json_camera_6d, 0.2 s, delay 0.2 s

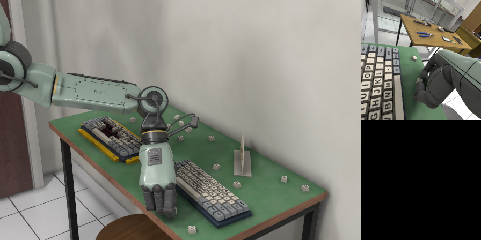R -20 216 1113, 16 91 39, -6 41 -91, 5, tips 23 39 128, 24 74 130, 8 52 87, -13 49 78. Base. Camera 650, 1 -91 -41
{"arm": {"position": [-0.020, 0.216, 1.113], "rotation": [0.986, -0.119, -0.121, -0.063, 0.408, -0.911], "gripper": 0.005, "thumb": [0.023, 0.039, 0.128], "index": [0.024, 0.074, 0.130], "middle": [0.008, 0.052, 0.087], "ring": [-0.013, 0.049, 0.078]}, "base": [0.000, 0.000, 0.000]}

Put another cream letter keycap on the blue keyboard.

{"arm": {"position": [-0.020, 0.216, 1.113], "rotation": [0.986, -0.119, -0.121, -0.062, 0.408, -0.911], "gripper": 0.000, "thumb": [0.023, 0.043, 0.129], "index": [0.025, 0.069, 0.131], "middle": [0.007, 0.052, 0.089], "ring": [-0.013, 0.049, 0.080]}, "base": [0.000, 0.000, 0.000]}
